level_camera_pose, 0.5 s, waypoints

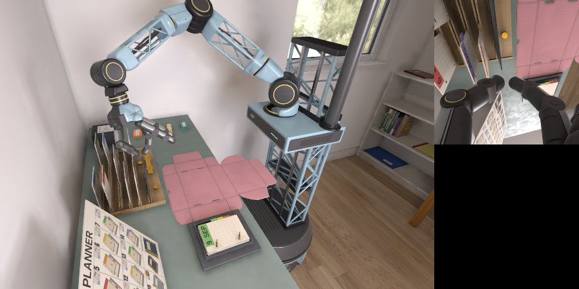R -264 494 698, 25 96 -15, 95 -21 25, 6, tips 0 -15 176, 30 124 157, 0 14 178, -30 124 157. Base. Camera 717, 2 55 84, 100 -3 0
R434623425525596485595479525006t500500500i500500500m500500500r500500500 B500500500

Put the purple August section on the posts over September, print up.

R416629427514599495592489537006
